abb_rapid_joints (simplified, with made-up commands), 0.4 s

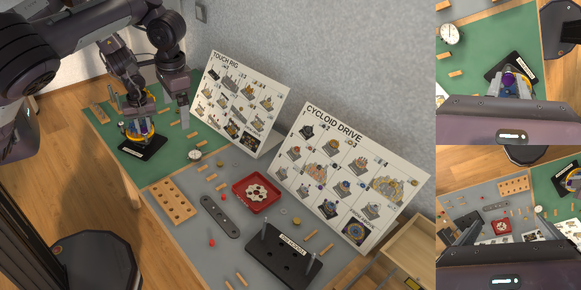R joints -31 146 46 95 -83 45 135, 485 -243 399, 0 0 -100, 0 100 0, 110. L joints 116 12 -129 104 -52 16 -101, 444 47 135, 1 0 -100, -98 18 -1, 26. Torso joints 781. Base. Camera 297 -854 869, 33 65 -68, 89 -45 0
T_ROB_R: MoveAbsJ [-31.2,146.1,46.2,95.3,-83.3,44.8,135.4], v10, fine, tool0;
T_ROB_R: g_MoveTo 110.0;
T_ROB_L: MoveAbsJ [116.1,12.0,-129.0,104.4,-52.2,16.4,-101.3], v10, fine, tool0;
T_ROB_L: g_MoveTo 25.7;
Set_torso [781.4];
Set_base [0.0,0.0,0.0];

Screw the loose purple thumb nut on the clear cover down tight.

T_ROB_R: MoveAbsJ [-31.4,146.1,46.2,95.4,-83.1,44.7,135.5], v10, fine, tool0;
T_ROB_L: MoveAbsJ [117.6,10.6,-131.4,104.8,-49.2,17.6,-143.9], v30, fine, tool0;
T_ROB_L: g_MoveTo 0.0;
Set_torso [782.5];
Set_base [-0.2,0.0,0.0];
